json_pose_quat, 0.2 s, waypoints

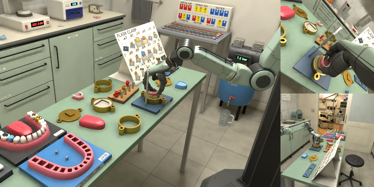R 494 -375 925, -9 -5 -100, 49 -87 0, 33, tips 20 29 148, 30 83 150, 8 81 150, -13 52 67. Base. Camera 1147 491 1489, -48 -73 -48, -85 52 6
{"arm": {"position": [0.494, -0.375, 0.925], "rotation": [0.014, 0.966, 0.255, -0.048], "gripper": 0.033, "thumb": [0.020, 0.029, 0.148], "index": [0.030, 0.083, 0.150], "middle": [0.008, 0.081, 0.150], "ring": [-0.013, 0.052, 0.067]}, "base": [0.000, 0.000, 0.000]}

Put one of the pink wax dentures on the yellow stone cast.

{"arm": {"position": [0.495, -0.375, 0.926], "rotation": [0.013, 0.966, 0.255, -0.048], "gripper": 0.035, "index": [0.030, 0.084, 0.150], "middle": [0.008, 0.082, 0.150]}}
